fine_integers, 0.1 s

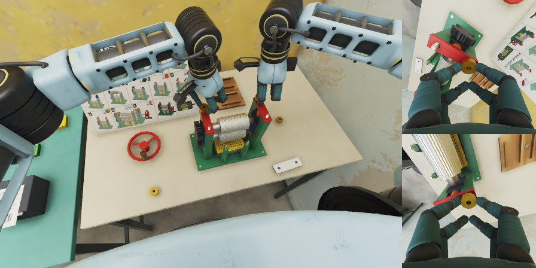R 434 -289 229, -6 -16 -99, 94 -35 -1, 23, tips 19 -20 130, 19 19 131, -19 8 127, -19 -8 127. L 449 -118 229, 9 -14 -99, 85 52 0, 20, tips 19 18 130, 19 -19 131, -19 -6 126, -19 6 126. Base. Camera 120 -18 649, 48 -11 -87, -23 -97 0
43399,-28861,22855,24975,17348,-2185,2264,1902,-1961,13037,1857,1923,13067,-1857,765,12708,-1857,-838,12695,44904,-11766,22859,14619,26105,-1221,2005,1891,1771,13025,1857,-1854,13063,-1857,-600,12628,-1857,564,12627,0,0,0

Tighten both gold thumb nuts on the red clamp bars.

42525,-28166,22816,29744,8305,-2627,764,1902,-899,12681,1857,125,12416,-1857,300,12503,-1857,-373,12539,43833,-11975,22888,22601,20055,-2029,507,1877,304,12446,1857,436,12070,-1857,214,12196,-1857,-245,12194,-3,-1,3
